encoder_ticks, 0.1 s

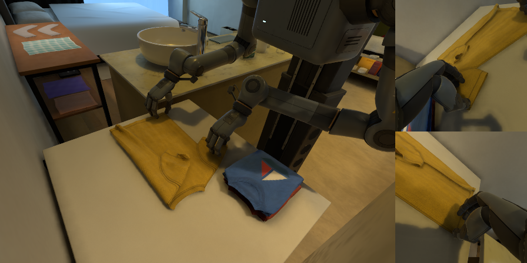R joints -23 25 -20 121 7 -53 12, 422 -226 804, 3 0 -100, 98 21 3, 32, tips 16 22 124, 26 71 125, 6 71 125, -15 72 121. L joints -15 23 -67 116 -41 -82 80, 300 29 801, 1 1 -100, -98 -22 -1, 39, tips 16 -19 124, 26 -75 125, 6 -75 124, -15 -75 121. Torso joints 720. Base. Camera 615 430 1274, -38 -67 -64, -89 45 6
1788,2327,1823,3430,2129,1442,2188,32,16,22,124,26,71,125,6,71,125,-15,72,121,1882,2306,1289,3365,1584,1119,2959,39,16,-19,124,26,-75,125,6,-75,124,-15,-75,121,720,0,0,2048

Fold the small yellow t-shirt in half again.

1788,2326,1822,3426,2129,1445,2188,32,17,22,124,26,71,125,6,71,125,-15,71,121,1882,2306,1290,3361,1584,1122,2961,40,16,-19,124,26,-74,125,6,-74,124,-15,-75,121,720,0,0,2048
